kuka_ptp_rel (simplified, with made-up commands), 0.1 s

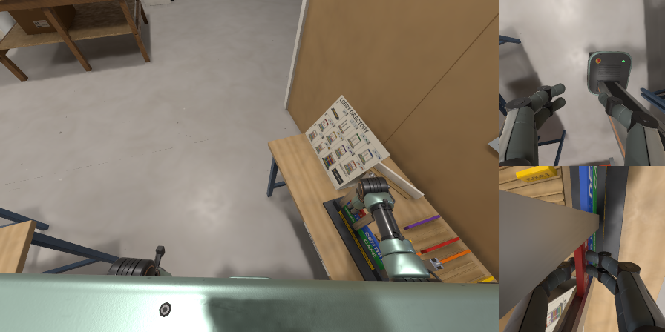R joints 3 21 78 5 -76 -110, 444 -456 150, 9 -29 -95, -30 90 -30, 9, tips 0 -13 147, 12 13 146, -12 12 146. L joints -51 4 139 1 -87 91, 152 252 241, 0 3 -100, -4 -100 -3, 49, tips 0 34 146, 12 -32 146, -12 -32 146. Torso joints 923. Base. Camera 121 1 943, 55 1 -83, 2 -100 0

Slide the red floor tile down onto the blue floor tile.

R: PTP_REL {A1 -0.07, A2 0.03, A3 0.37, A4 0.02, A5 -0.29, A6 0.05}
R: GRIP(0.0)
R: SET_thumb({thumb_x 0.0, thumb_y -4.5, thumb_z 1.4})
R: SET_index({index_x 0.0, index_y 2.9, index_z 0.4})
R: SET_middle({middle_x 0.0, middle_y 2.0, middle_z 1.0})
L: PTP_REL {A1 -0.02, A2 0.07, A3 0.00, A4 0.05, A5 0.02, A6 0.05}
L: GRIP(49.6)
